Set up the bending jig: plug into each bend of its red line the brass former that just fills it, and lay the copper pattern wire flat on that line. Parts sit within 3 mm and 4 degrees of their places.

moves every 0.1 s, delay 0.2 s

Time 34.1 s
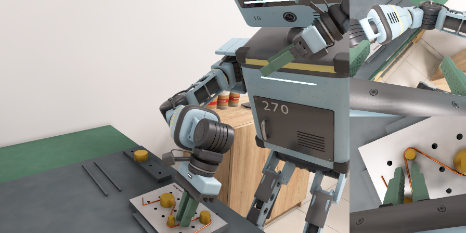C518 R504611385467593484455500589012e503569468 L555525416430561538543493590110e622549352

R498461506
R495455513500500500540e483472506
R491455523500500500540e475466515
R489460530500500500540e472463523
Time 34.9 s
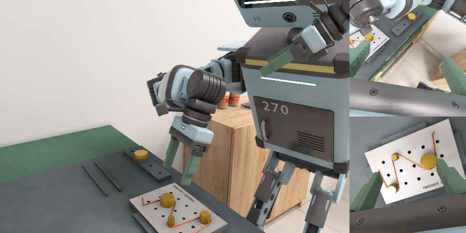C518 R500584398467593483455500589097e490547477 L555525416430561538543493590110e622549352

hold
hold
hold
hold
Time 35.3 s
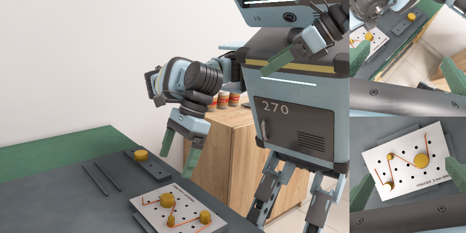C518 R500582400468593484455500589110e489546478 L555525416430561538543493590110e622549352

hold
hold
hold
hold
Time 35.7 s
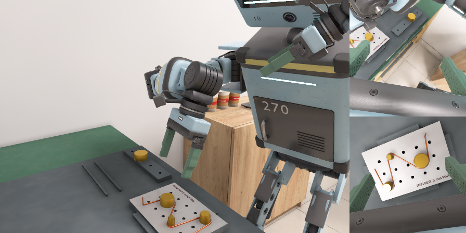C518 R500582400468593484455500589110e489546478 L555525416430561538543493590110e622549352

hold
hold
